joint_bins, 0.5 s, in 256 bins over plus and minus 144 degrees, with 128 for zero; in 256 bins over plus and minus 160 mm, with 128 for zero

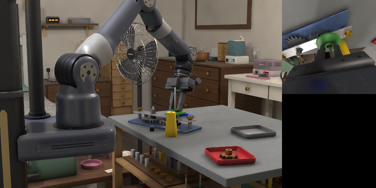R joints -27 55 69 -7 81 0, 475 182 82, -31 -29 -91, 50 -86 10, 29. Torso joints 465. Base. Camera -139 -1289 389, 30 94 -16, 95 -30 -1

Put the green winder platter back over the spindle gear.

129 128 128 130 128 126 0 128 128 128 128
